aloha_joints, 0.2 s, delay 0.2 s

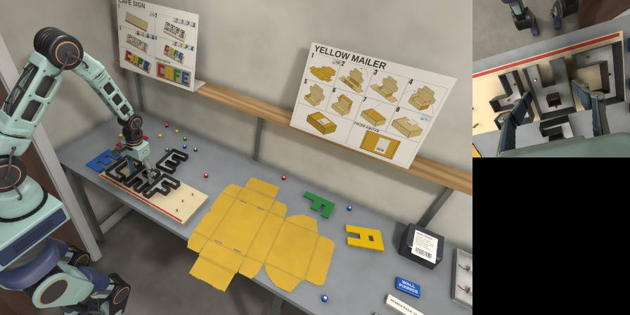R joints 8 39 2 119 -3 22 -4, 441 -51 832, -1 0 -100, 0 100 0, 97. Torso joints 394. Base. Camera -151 -836 1760, 66 36 -66, 52 -85 5
[0.148, 0.689, 0.030, 2.076, -0.053, 0.384, -0.078, 0.70, 0.394, 0.000, 0.000, 0.000]

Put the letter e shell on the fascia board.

[0.150, 0.665, 0.035, 2.010, -0.050, 0.474, -0.083, 0.67, 0.394, 0.000, 0.000, 0.000]
